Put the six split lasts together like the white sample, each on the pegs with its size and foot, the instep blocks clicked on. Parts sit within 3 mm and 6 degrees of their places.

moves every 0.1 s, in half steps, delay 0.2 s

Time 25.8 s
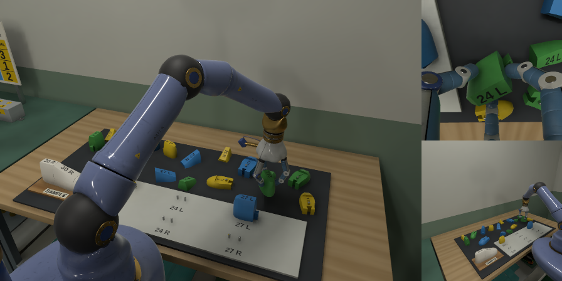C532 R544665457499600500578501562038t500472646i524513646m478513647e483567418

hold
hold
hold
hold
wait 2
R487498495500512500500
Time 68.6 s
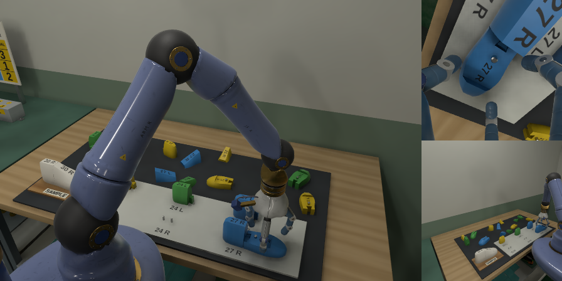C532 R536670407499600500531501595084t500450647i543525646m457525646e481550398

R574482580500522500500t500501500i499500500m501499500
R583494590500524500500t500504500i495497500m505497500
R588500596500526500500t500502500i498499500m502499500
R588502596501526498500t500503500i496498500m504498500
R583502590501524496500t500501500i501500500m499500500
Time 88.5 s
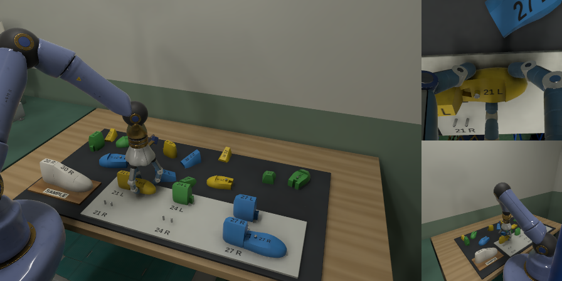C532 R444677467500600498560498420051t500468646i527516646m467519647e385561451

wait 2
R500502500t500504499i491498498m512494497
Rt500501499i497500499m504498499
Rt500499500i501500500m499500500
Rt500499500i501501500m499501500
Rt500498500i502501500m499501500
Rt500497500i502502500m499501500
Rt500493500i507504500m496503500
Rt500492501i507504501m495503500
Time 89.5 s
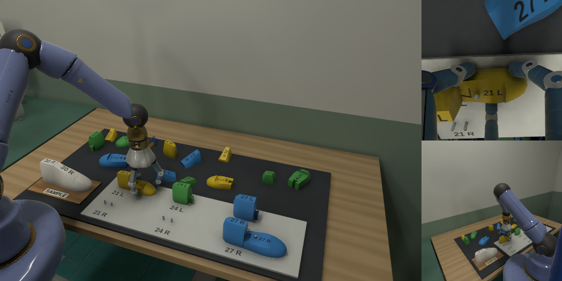C532 R444678467500600498560498420055t500467646i529517646m465520647e385561451

Rm497502500
Rm501500500
R500496500m502499500
R500484500
R498468499
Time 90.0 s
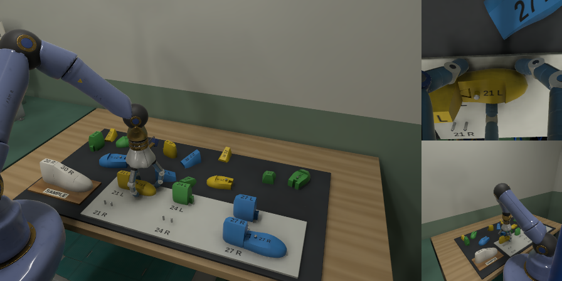C532 R444678467500600498560498420069t500458647i536521647m461522647e385562451

R494440506
R483422519t500503500i497498500m502498500
R462430544t500505500i495497500m504497500
R441452568t500505500m504497500
R425474590t500504500i496498500m505498500
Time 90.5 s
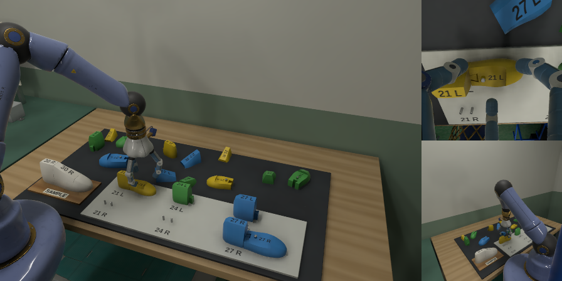C532 R442667469500600498560498420067t500458647i536521647m463521647e381556447

R415490600500500500500i497498499m503499499
R412500603t500506499i493495498m507496498
R411500605502502501500t500501500i498499500m501499500e449532527
R410500602i501501500e453536526
R410502602i503502501e459540526
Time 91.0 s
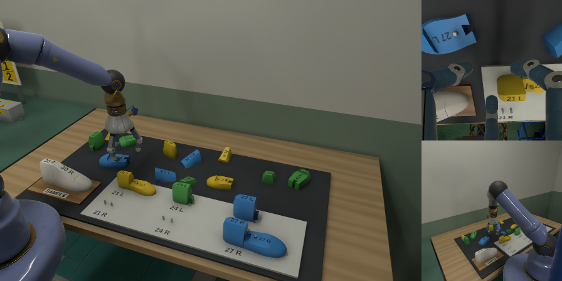C532 R423660491500600497560498420053t500465646i529517646m469518646e367558449

R412502603
R412500601504500501500
R416500596
R425500588504502501500
R444506570
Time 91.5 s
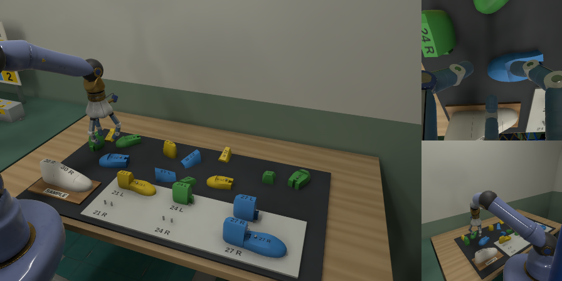C532 R400660519501600498559498419054t500465647i530518647m469517647e357569456

R466512543
R485510518
R496504505
hold
hold
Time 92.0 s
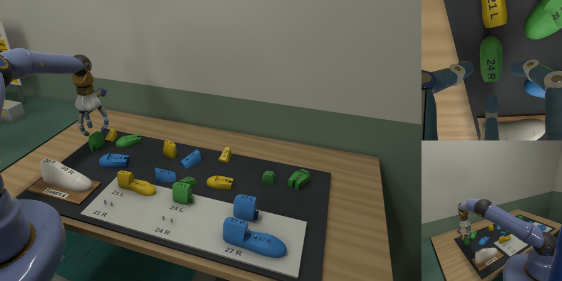C532 R386662534500600499558499419054t500465647i530518647m469517647e356579462

R502508501
R502520501500498500500
R501540503500496500500
R501550503t500503500i498498500m502499500
R501544503503498499500t500505500i496497500m504498500
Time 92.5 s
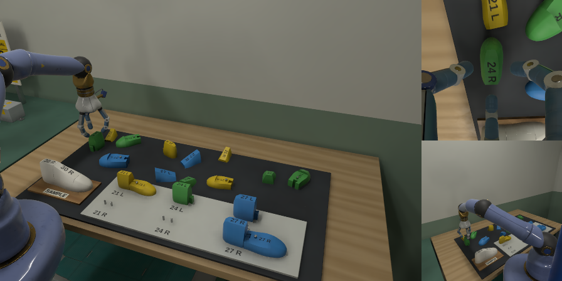C532 R387664534500600499559499419054t500465647i530518647m469517647e356580462

R502530501t500505500i496497500m504498500
R502514501t500505500i495498500m504498500
Rt500505500i495498500m504498500
Rt500505500i495498500m504498500
Rt500505500i496497500m504498500
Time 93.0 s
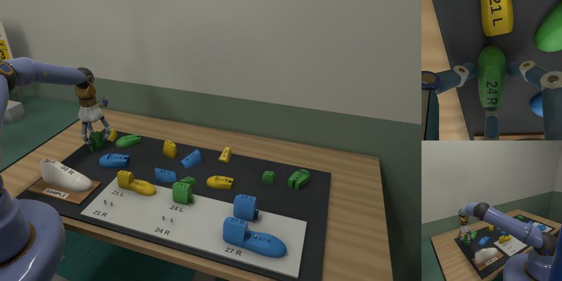C532 R387674535501600500560500420044t500471647i526515647m473515646e356584464

Rt500501499i498498499m502499499
Rt500504498i493496497m506496497
Rt500506497i491495496m509495496
R501498498
R501490498m508496498
R500480500
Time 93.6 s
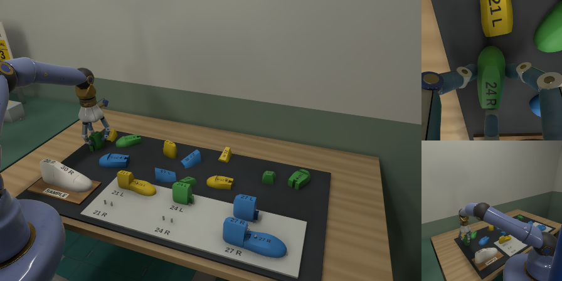C532 R387674535501600500560500420037t500474646i523513647m476514646e356584464

R500464500
R500454500
R500458500e498488495
R500472500
R498486499
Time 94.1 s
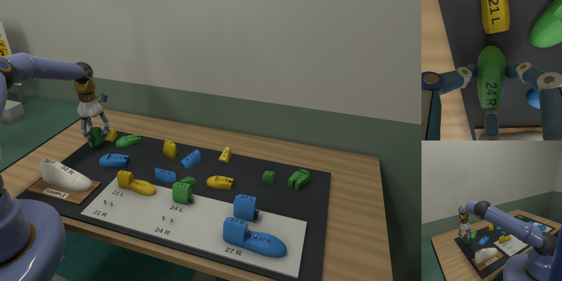C532 R387667535501600501560500420037t500474646i523513646m476514646e356581462

hold
hold
hold
R511484487500492500500
R525468471500486500500
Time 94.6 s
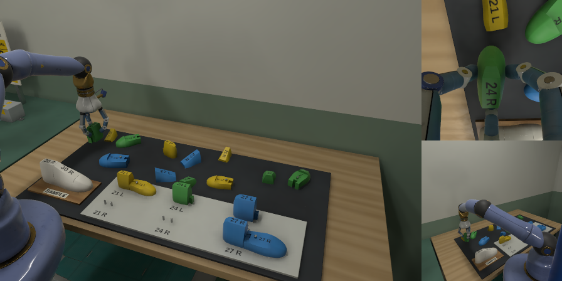C532 R387664534501600500560500420037t500474646i523513646m476513646e355579462

R549458443500476500500
R570458420498464499500
R582472403498456499500
R586488396498454499500
R589498395498454499500
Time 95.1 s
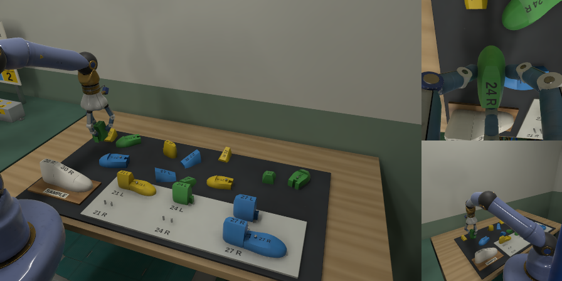C532 R398656521501600501576500435037t500474646i523513646m476513646e358568456

R591498396498454499500e542454464
R591498396498454499500
R589498395498454499500
R591498394499452497500
R591500396499452497500
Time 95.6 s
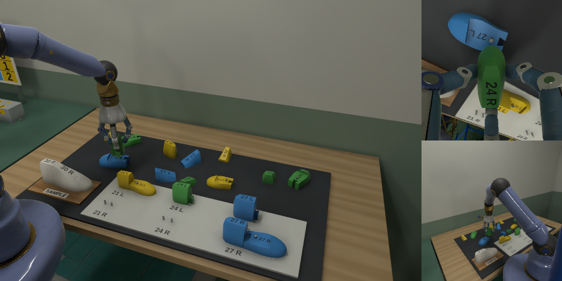C532 R421655494500600501596500472037t500474646i523513646m476513646e368554445

R589500395498454499500
R589498395498454499500i492494497m508497497
R589498395499454497500
R591498396499454497500
R588498397498454499500
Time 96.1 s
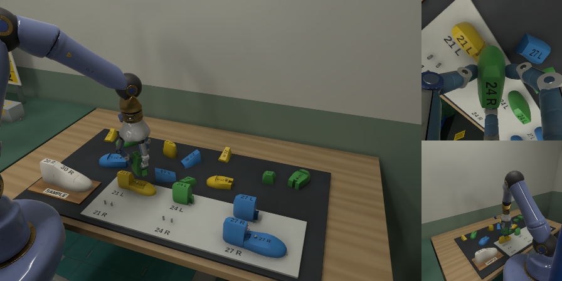C532 R445655466501600501599499515037t500474646i523513647m476513646e384546434

R588502397498454499500
R584516402499456497500
R577532410499458497500e566520487
R557538433499468497500e554522495
R536534457498480499500
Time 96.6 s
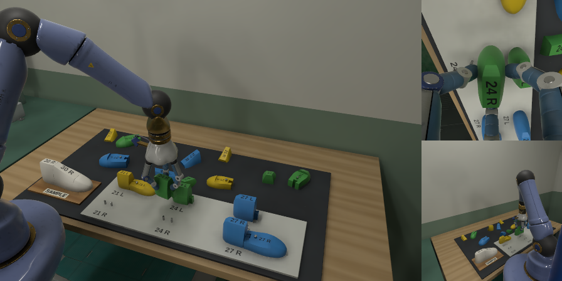C532 R467657440501600501585499553037t500474646i523513647m477514646e401545426

R515520480
R504506493501498498500
R500500500
hold
hold
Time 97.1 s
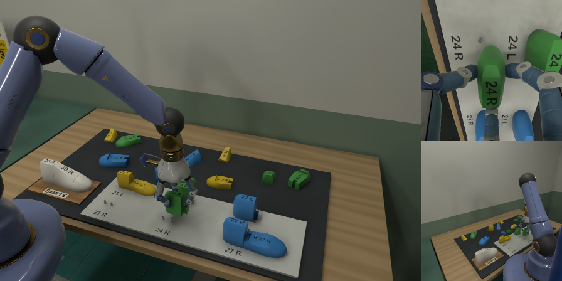C532 R474663431501600501577498563037t500474646i523513647m477514646e410549425

hold
R494502498
R487504494499502502500
R482506492
R480508489501502503500
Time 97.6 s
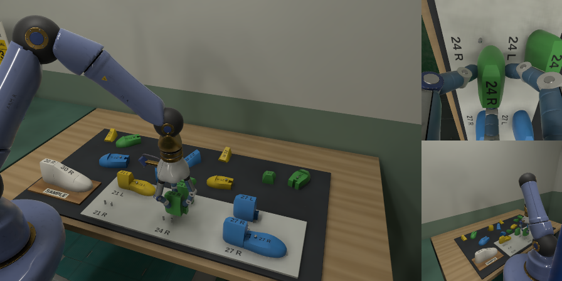C532 R473664431502600501577498563037t500474646i523513647m477514646e410549425

R482510490501502503500
R486510491501502503500
R491508495
R494506498
R498508499
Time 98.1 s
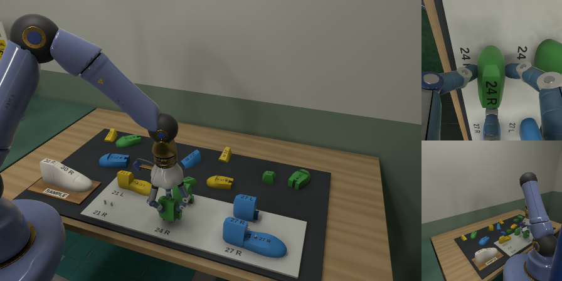C532 R469667429500600501579500562037t500474646i523513647m477514646e410548424

R500512500
R500514500
R500516500
R500516500
R500514500
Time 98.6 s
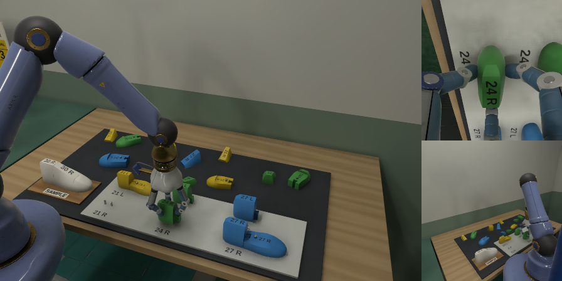C532 R469670429499600501579500562037t500474646i523513647m477514646e411549424

R500508500
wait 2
Rt500503499i495498498m503498499
Rt500500501i499500500m500500501
Rt500499500i501500500m499500500
Rt500498500i502501500m499501500
Rt500498499i502501500m498501499
Rt500497500i503501500m498502500
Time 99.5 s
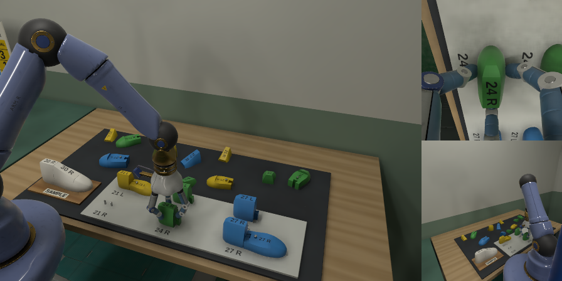C532 R469672429499600501579500562039t500473647i524514647m475514647e413550425

Rt500495500i504502500m496502500
Ri503502500
hold
hold
R500492500
R500476500t500499500
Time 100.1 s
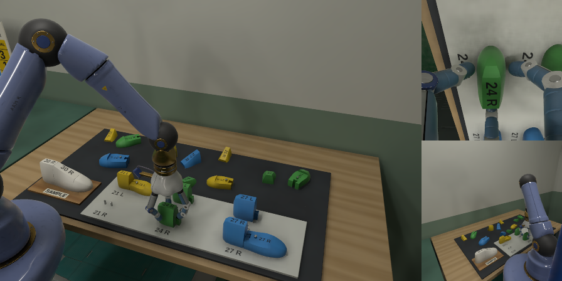C532 R469672429499600501579500562050t500467646i529516647m471516646e413550425

R497458501
R496440505
R487442519500498500500
R472464545500492500500
R456484574500488500500t500501500i497499499m502499500
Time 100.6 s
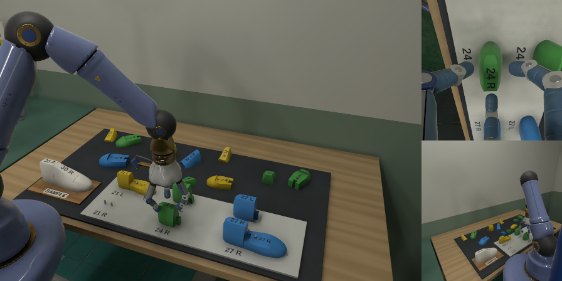C532 R468662430500600502579499562050t500466646i529516647m471516646e408547422

R441496598499484502500t500504499i493496498m506497498
R432500612499482502500t500501500i498499499m501499500
R428500617500480500500i502501501m499501501
R426500616500480500500t500499501e455510538
R427500614500482500500
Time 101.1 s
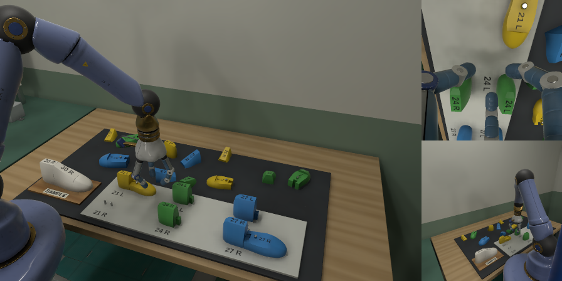C532 R454659452499600501570500572044t500468646i525514646m474515646e398544426

R428500617502482501500
R428500617502482501500
R429500615502480501500
R428500617503480499500
R428500617503480499500
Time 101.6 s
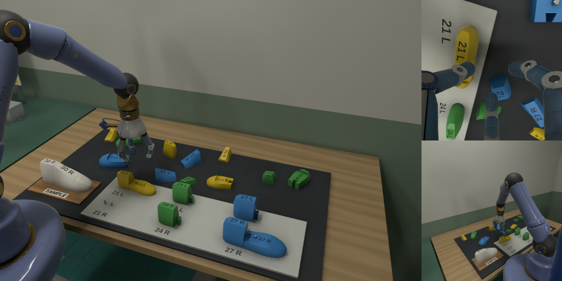C532 R435659483500600500557500582049t500468647i528516647m472516647e388548436

R429500615502482501500
R428500617502482501500
R429500615502482501500
R429500615502480501500
R430500618503480499500
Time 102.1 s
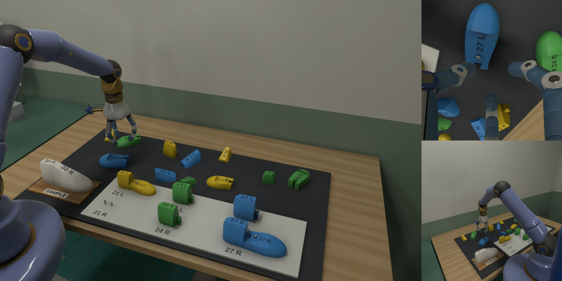C532 R416659514500600500542500591049t500468647i528516647m472516647e381558449

R433500614503482499500
R434502611502482501500
R448508590504484501500
R466520562504490501500
R482518534502496501500
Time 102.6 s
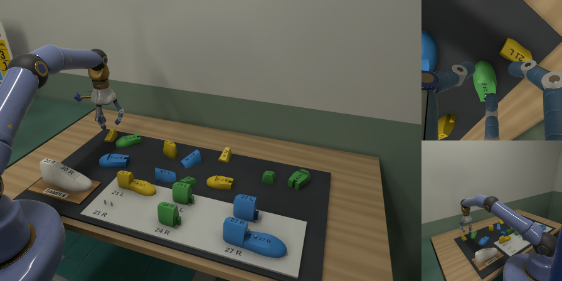C532 R398659543500600500526500597049t500468647i528516647m472516647e378580464

R495510515502498501500
hold
hold
hold
hold
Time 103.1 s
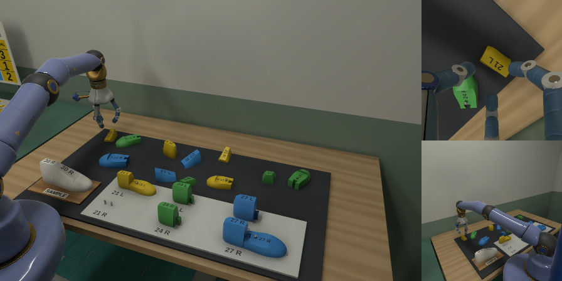C532 R394662550500600501522499597049t500468647i528516647m472516647e380595469

R502516501
R502534501
R503560503
R503576503501500498500t500503500i497498500m503498500
R503570503t500505500i495497500m505497500
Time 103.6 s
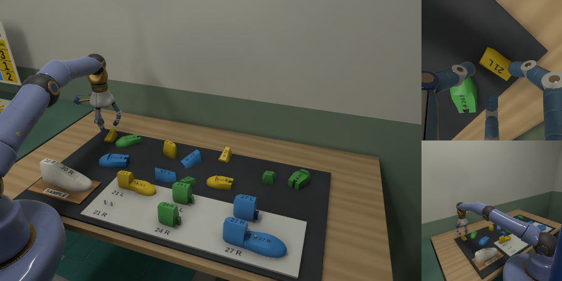C532 R395667550500600501522499597049t500468647i528516647m472516647e380596469

R501546503t500505500
R501522503t500505500i495497500m505497500
Rt500503500i498499500m502499500
R500500500t500503499i495497498m505497498
Rt500506497i491496496m509496496
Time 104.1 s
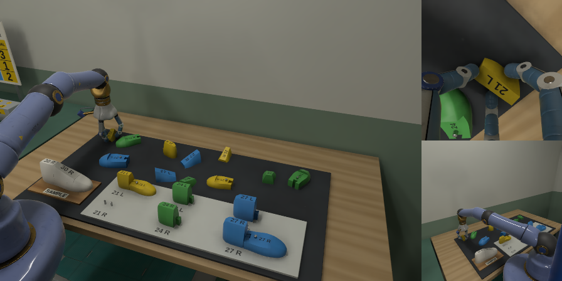C532 R395680551501600501522499597037t500473647i523513647m477513647e380604471

hold
Rm508496497
Rt500502499i493497497m507497497
R500498500
R500492500i495498498m505498498
R500482500
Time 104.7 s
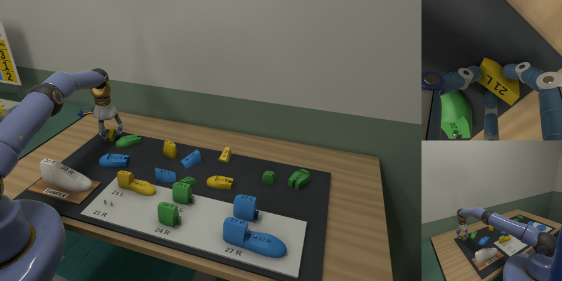C532 R395680551501600501522498597033t500477645i522512646m478512646e380603471

R500466500
R500454500t500500501
R501460498
R501472498
R500486500t500499500i496500499m504500499
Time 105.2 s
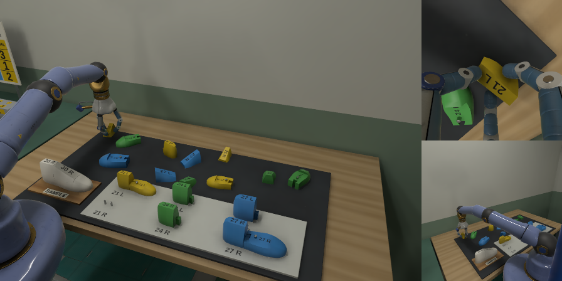C532 R395673551501600502522498597033t500477645i522511646m477511646e380600470

hold
hold
hold
R510482484500492500500
R521464463500482500500e486414480
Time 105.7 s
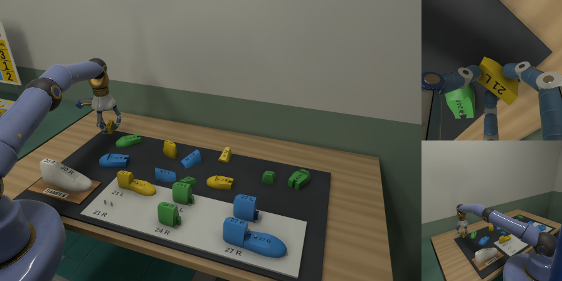C532 R395670551501600501522498597033t500476645i523511646m477511646e380599470

R539444431498468499500
R556440405496456499500
R567456386496446501500t500501500i495499499m505499499
R569480378496442501500i494498498m506498498
R570494376494440498500t500502500i493498498m507498498
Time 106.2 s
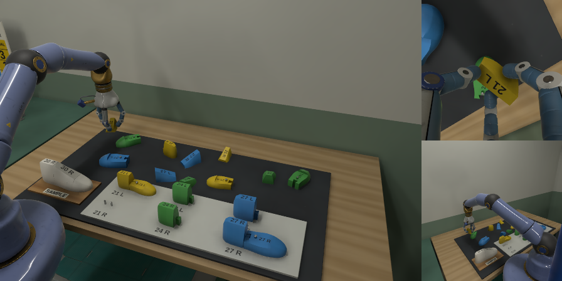C532 R405659535501600501496499600033t500476645i523511646m477511646e379576462

R569498378494442498500t500502499i492498497m508497497
R573498375494442498500t500502499
R574498377495440496500
R572500377495440496500
R571500379495442496500i493498498
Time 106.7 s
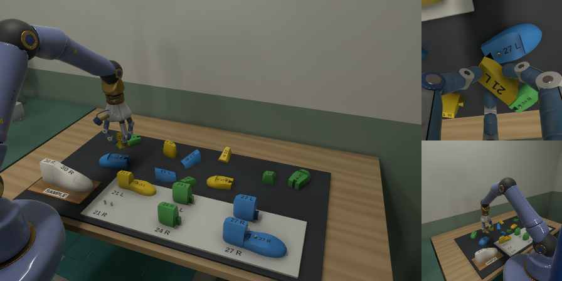C532 R423658502502600499446502584031t500478645i522510646m478510646e387554444

R571500381495442496500
R567502386495446496500
R553516408497456497500m507499498
R539532437499470497500
R519540469498484499500e516510510
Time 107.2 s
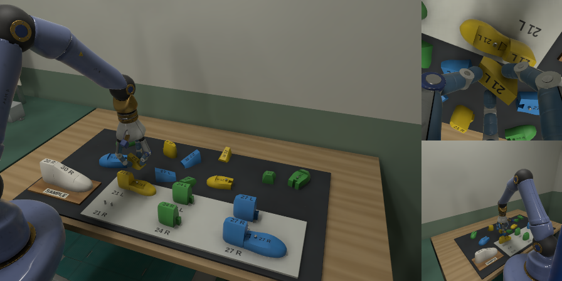C532 R441659471506600498411506546030t500478645i522510646m478510646e396544427

R508538488
R501524498
Rt500499501i495500499m505500499
Rt500498501i497501499m504501499
hold
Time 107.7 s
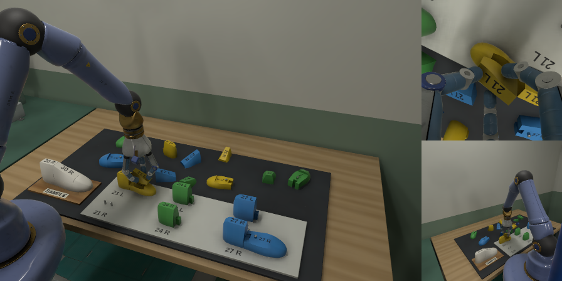C532 R444667465506600498407506537030t500478645i522510646m478510646e400545427

hold
R496502501t500499500i496500499
R491504501i495500499
R487506502501500498500t500501500i494499499m505499499
R485506501i494498498m506498498
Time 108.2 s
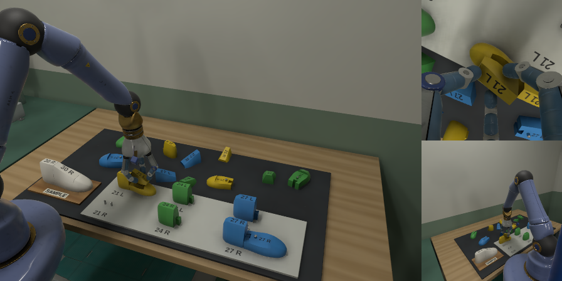C532 R444667465506600498407506537033t500476646i523511646m478511646e400545427

R489506501t500502500i493498498
R496506501t500502499i493498497m507498497
R498508499
R498512499t500499500i495500499m505500499
R500514500t500497501i497501499m503501499
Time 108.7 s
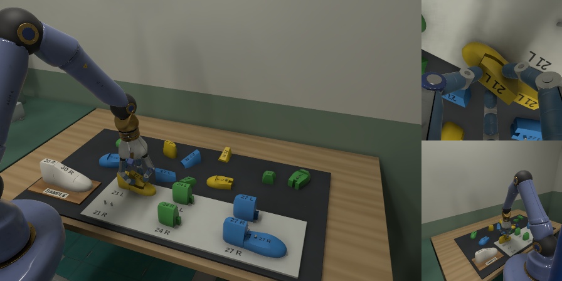C532 R441669466507600498407507537031t500478645i522510646m478510646e399545428

R500514500
R500514500i496500499
R500512500m504500499
R500506500t500501500i495499499m505499499
R500500500t500501500i494499499m506499499
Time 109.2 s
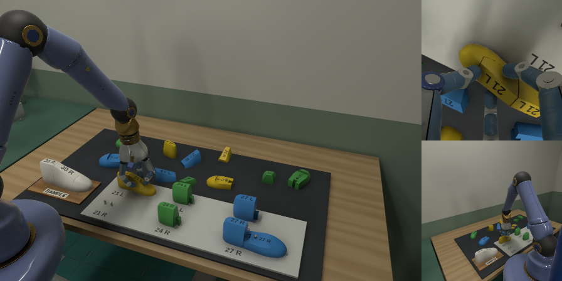C532 R441672466507600498407507537033t500476645i523511646m478511646e400547430

R500494500t500502499i493499498m506498498
R500488500i492498498m507498498
R500484500i494499498m506499498
R500484500i493499498m507499498
R500490500i493499498m507498498
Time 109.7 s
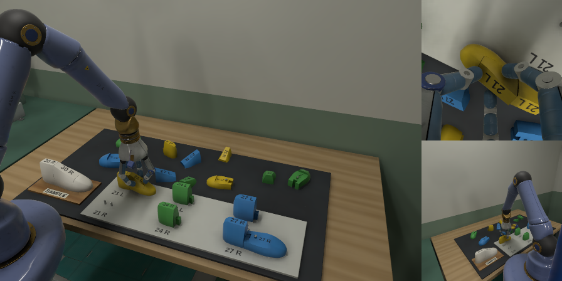C532 R441671466507600498407507537031t500478645i522510646m478510646e400546429

hold
R500498500
hold
hold
hold
R500506500499500497500
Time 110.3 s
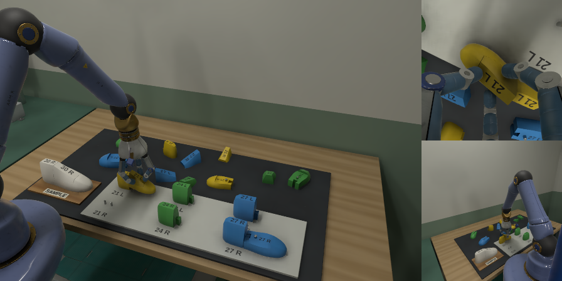C532 R441669466507600498407507537030t500478644i522510646m478510646e399545428

R497512501499500496500
R497514501500498494500
R497514501
R500508500499500497500t500498501i496500499m504501499
Rt500494502i501504500m499504500
